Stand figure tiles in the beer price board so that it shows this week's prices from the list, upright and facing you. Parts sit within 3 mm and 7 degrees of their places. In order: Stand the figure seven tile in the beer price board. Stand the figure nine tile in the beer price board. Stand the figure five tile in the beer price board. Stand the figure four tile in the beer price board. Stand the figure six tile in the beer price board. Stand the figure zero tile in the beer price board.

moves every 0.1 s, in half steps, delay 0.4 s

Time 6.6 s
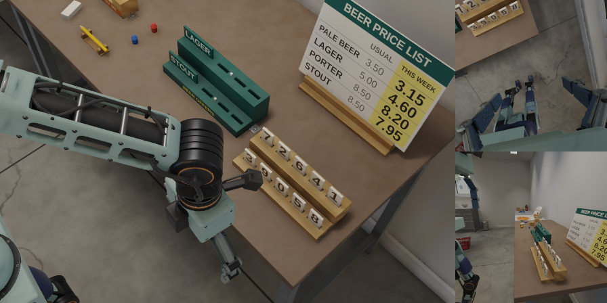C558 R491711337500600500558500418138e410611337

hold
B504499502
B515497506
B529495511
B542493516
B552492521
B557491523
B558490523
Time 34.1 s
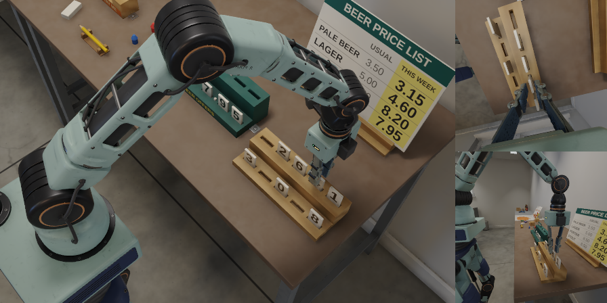C558 R554759399499600500574500567020e490634376

hold
hold
hold
hold
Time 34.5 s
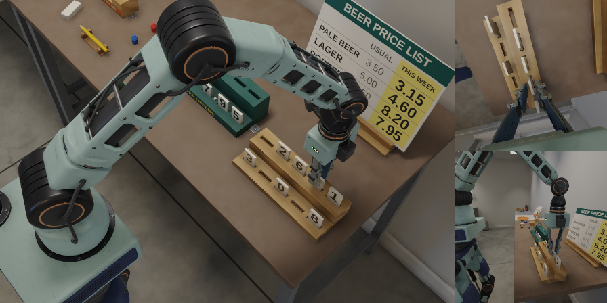C558 R554760399500600500574500567020e490635377

hold
R500496500
R500478500
R499456501
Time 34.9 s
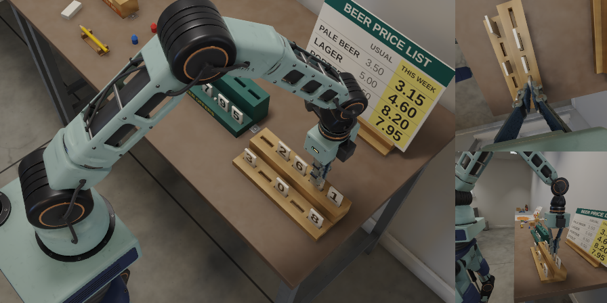C558 R554760399500600500574500567005e490635377

R499432501
R497418506
R483418525
R469430550
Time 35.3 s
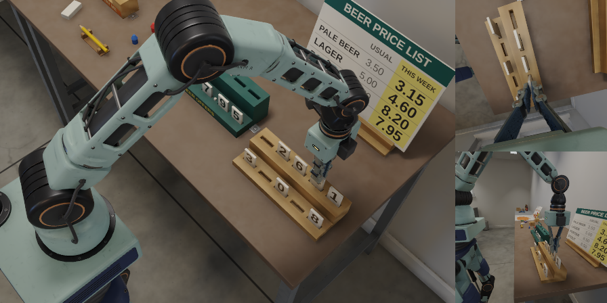C558 R554757399500600500574500567005e489634376

R454458572
R445490585
R441504592
R440506594
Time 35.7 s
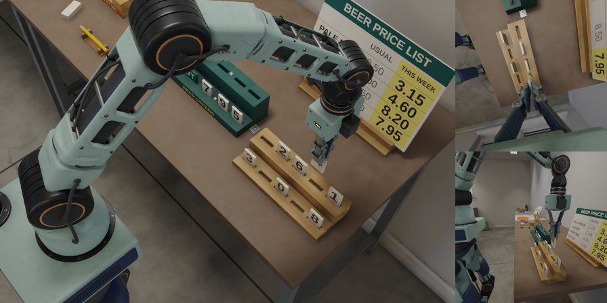C558 R551740403500600500574500567005e482627374

R441506592
R441506592
R441506592
R441506592
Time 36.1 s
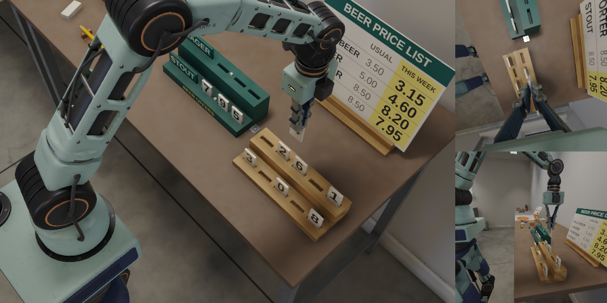C558 R539737421500600499574501567005e475624380

R441506592e480512544
R441504592
R441506589
R441506589
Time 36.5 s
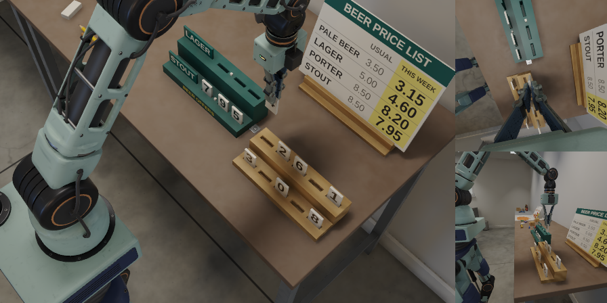C558 R526738441500600499574501567005e471625388

R442506591
R442508591
R452518575
R463528556
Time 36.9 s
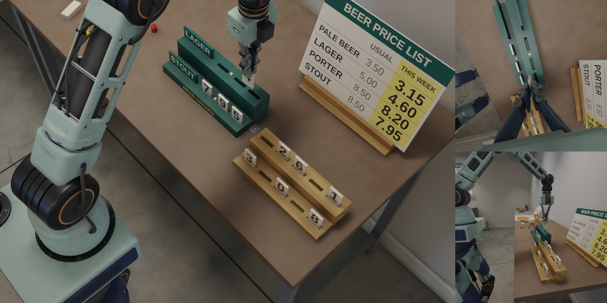C558 R513740461500600499574501567005e467629398

R480534528
R493532510
R500520500503500500500
hold
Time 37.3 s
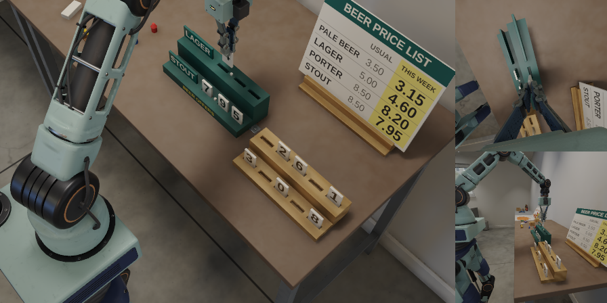C558 R501743478500600499574501567005e464635408

hold
hold
R501502499497500500500
R501506499496500502500
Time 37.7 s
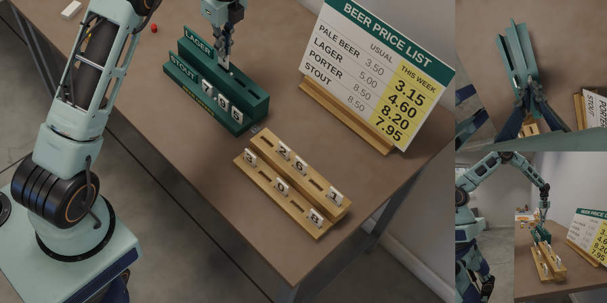C558 R499748481500600500574500567005e465638411

R501516499
R501524499
R500524500
R500520500
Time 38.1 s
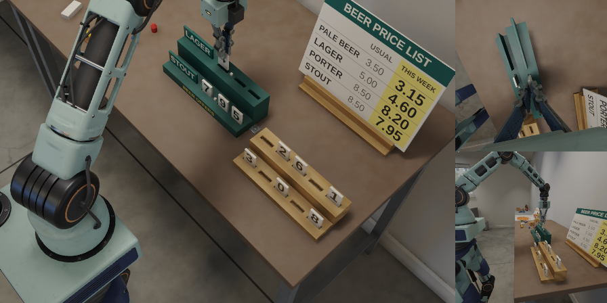C558 R499748481500600499574501567005e465638412

hold
hold
hold
hold
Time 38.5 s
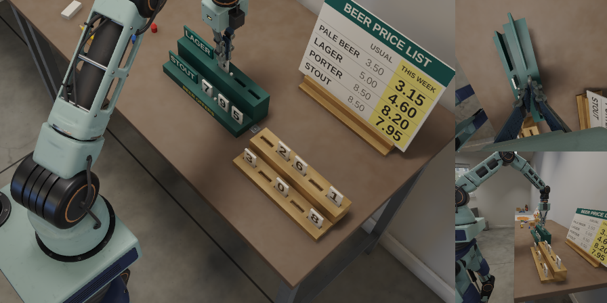C558 R499753481499600498574502567005e466640413

R500500500500500500510
R500500500500500500507
hold
hold
R500498500
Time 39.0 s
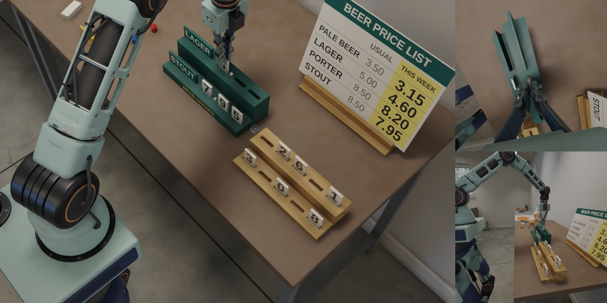C558 R499754480499600499574502567005e466640413

R500480500
R503458497
R512444481
R525442458
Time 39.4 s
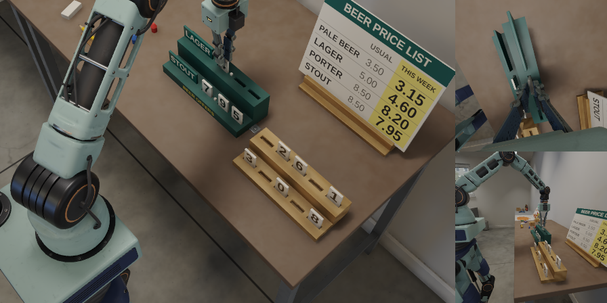C558 R499754480499600499574502567013e466640413

R540462434
R552484418500500500507
R558500409e512476457
R557506406e512480460
